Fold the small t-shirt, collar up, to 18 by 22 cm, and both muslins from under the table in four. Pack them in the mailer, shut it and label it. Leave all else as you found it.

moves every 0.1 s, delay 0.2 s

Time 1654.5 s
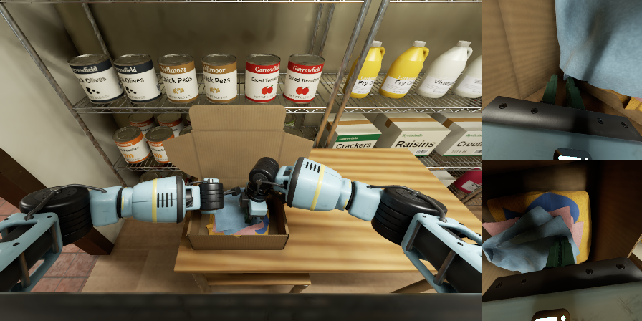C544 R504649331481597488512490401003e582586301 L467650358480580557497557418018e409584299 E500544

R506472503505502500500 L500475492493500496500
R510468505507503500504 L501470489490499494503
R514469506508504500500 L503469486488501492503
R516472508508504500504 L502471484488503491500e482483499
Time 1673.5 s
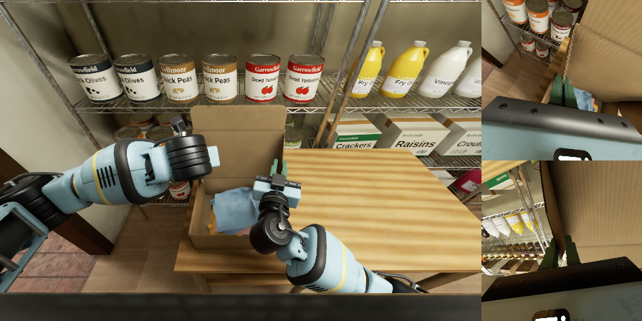C544 R527596348524500597403500524028e582620267 L466595348483571568597500525003e402576299 E500544

hold
R499500500500499500516
hold
R500500500
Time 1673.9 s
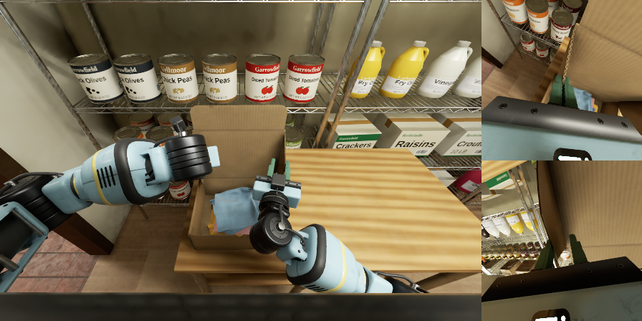C544 R527596348523500597403500523043e582620267 L466595348483571569597500525003e402576299 E500544

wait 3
R501500501500500500484 L500500500500501500500
R502500501500500501472 L499500499500502500500
R501501499498500501500 L499501496502502500500
R500502495495499502500 L499502494504502500500
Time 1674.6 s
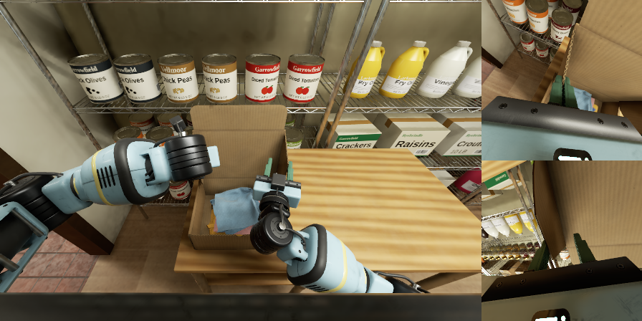C544 R527596349523500597403500523033e582620267 L466595348483571569597500524003e402576299 E500544

R501503492492498503500 L499504491507503500500
R501504489490498504500 L498506488509504500500
R501506487492499504500 L497508486511505501500
R500508486496499504500 L497509485511505501500
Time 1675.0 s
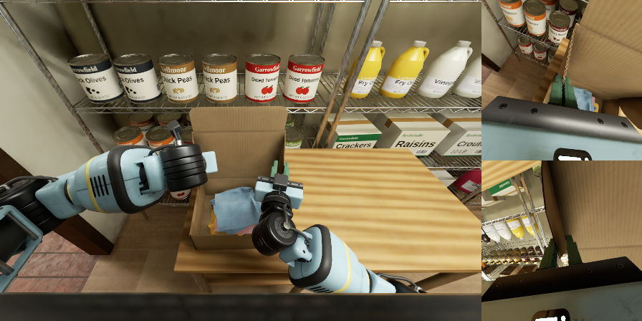C544 R528597346521509597402499521018e582621265 L465596345486566574598498520003e398579296 E500544

R500510485498499503500 L498511485512503500500
R500511484498499503500 L500513484513501500500e495511491
R500512484498499504500 L500514484513500500500
R500514485498499504500e506503488 L500515485513500499500
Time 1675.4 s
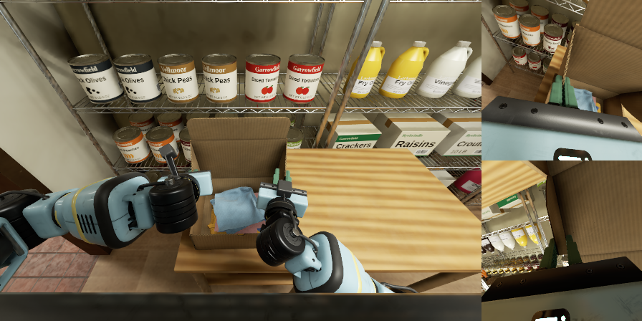C544 R528601340519517597402495520018e583623260 L464600339489550586599497514003e394583292 E500544

R500514486498499503500e507502488 L500517485513500499500
R499515487500499502500e507502487 L500517486512500499500
R500514488504499502500 L500516489511500499500
R500515489506499501500 L501516490511500499500e501519487
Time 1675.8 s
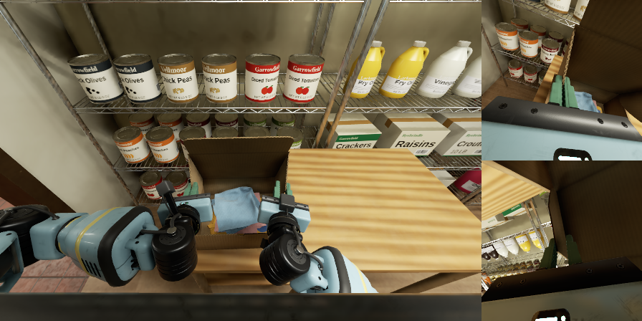C544 R528607334516520597402490518018e586624254 L464606333489531594599494513003e394589288 E500544

R500514491508499500500 L501516491510500499500e501522483
R499514492508500501500 L500516492510500499500e500523480
R500513493507500501500 L500515493509500499500e500519482
R500511495506500500500 L500513495507500499500e500515486
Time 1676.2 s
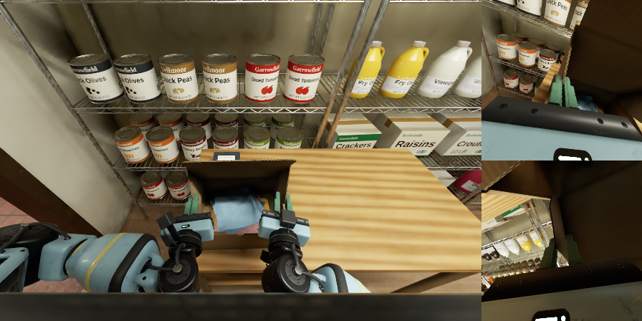C544 R528613329515511598402487516018e590624248 L464613328489514598599492512003e395598281 E500544

R500508497504500500500 L501510497505501499500e500511489
R500506498503500500500 L501508498503501499500e500508490
L500504499
R500501500
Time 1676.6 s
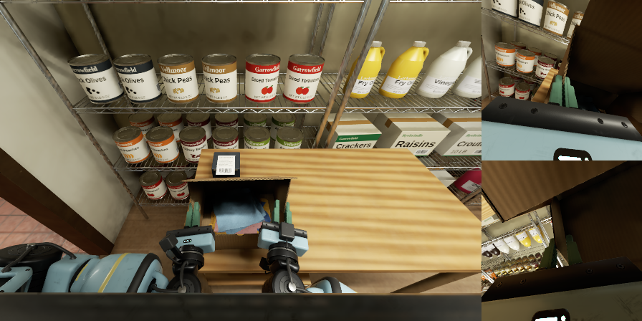C544 R528617327515504599402485515018e591624245 L464617326489502599599491511003e395603276 E500544

hold
L500502500
hold
R500500500500498499505
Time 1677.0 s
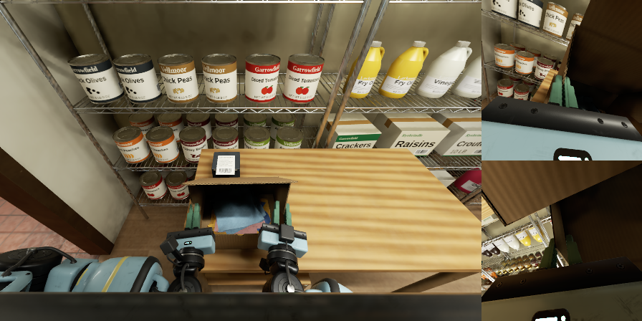C544 R528618327515503599402485515018e591624246 L464618326489501599599491511003e395603276 E500544

R503500500500496497500
R505500496500495495506
R504500489500494494500
R503500481500495495500
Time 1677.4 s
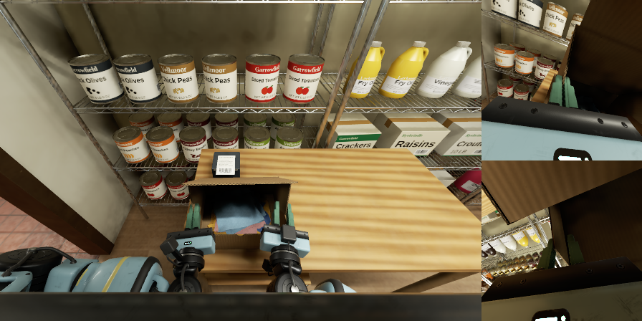C544 R529618326510502599401489510028e596623245 L464618326490501599599491511003e395603276 E500544

R501500474500496496500
R503500475499496496500
R508500483498494495500e524488494
R515501493496491493500
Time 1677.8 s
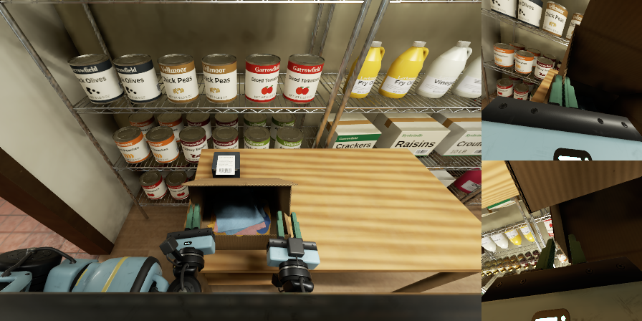C544 R530618317503503600400496503028e602620240 L465618326490501599599491510003e395603276 E500544

R522502499494490491500
R524502501493489491500
R522502502494488491500
R519502505494487491500
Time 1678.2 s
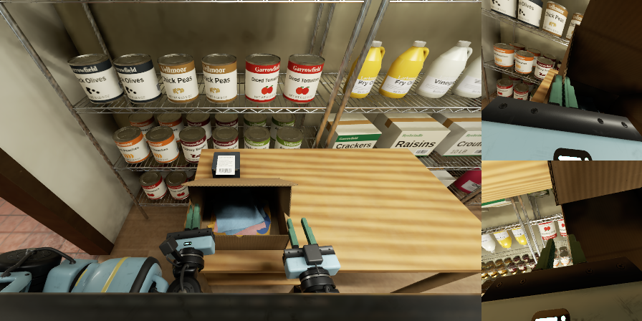C544 R538618315490511599401508489028e618609240 L464618326490501599599491510003e395603275 E500544

R517502510495486492500
R516502514496486492500
R515501517496486492500
R515501519496486492500
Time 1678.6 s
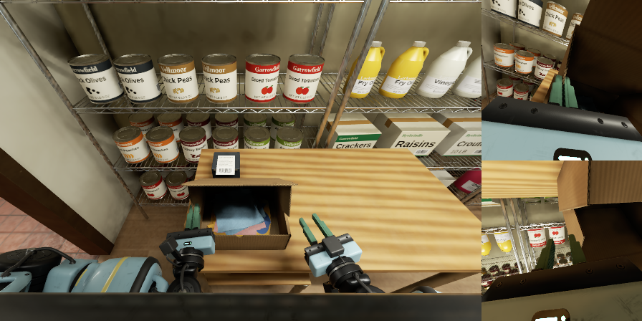C544 R546619318472520594407518468028e632591242 L464618326490501599599491510003e395603275 E500544

R514502520496485493500
R512501519496485493503
R511501517495486492500
R508502513495486492500
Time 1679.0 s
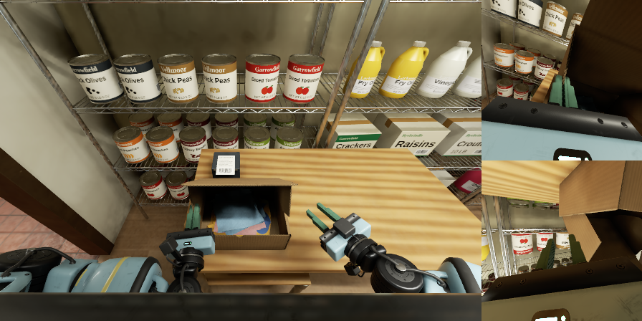C544 R552620326455530584419526448028e639577244 L464618326490501599599491510003e395603275 E500544

R505502509496486492500
R501500504498485494500
R499496500503485497500
R497494498506485499500
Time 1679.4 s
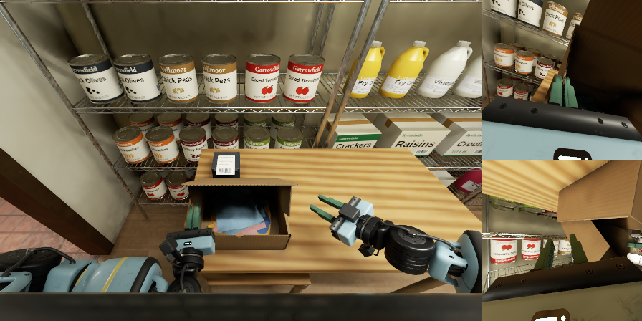C544 R554621331443539572435531431031e641569246 L464618326490501599599491510003e395603275 E500544

R496493497507485499500
R495490496507485500500
R495487495506485500500
R496486495507485500503
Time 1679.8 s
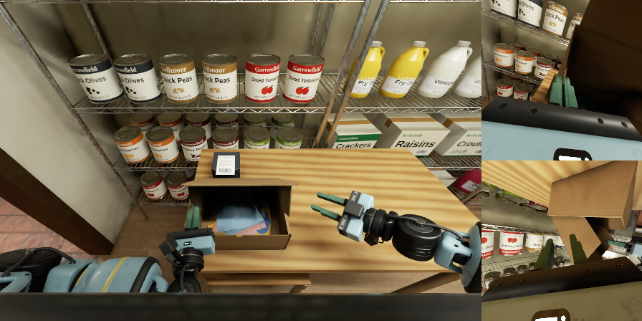C544 R553617329428534561452539421031e641569244 L464618326490501599599491510003e395603275 E500544

R495483495507485500500
R494484494507485500500
R494482495507485500500
R494482495507485500500
